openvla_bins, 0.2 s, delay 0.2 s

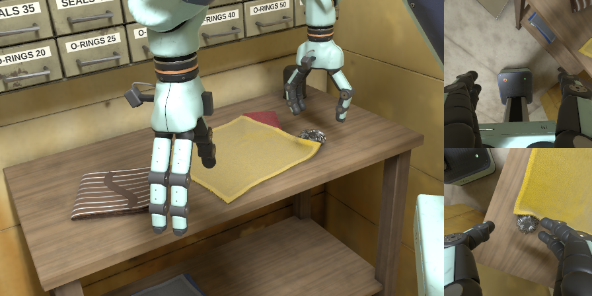R 239 -95 1231, 7 89 45, -79 -23 57, 90, tips 0 -58 177, 15 54 178, -15 54 178. L -48 58 763, 7 89 46, 27 -46 85, 152, tips 0 92 177, 15 -91 178, -15 -91 178. Camera 610, -7 -89 -46

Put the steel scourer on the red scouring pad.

127 130 139 129 149 140 150 128 128 128 128 128 128 128 128 128 128 128 128 128 128 128 255 128 128 128 128 128 128 128 128 128
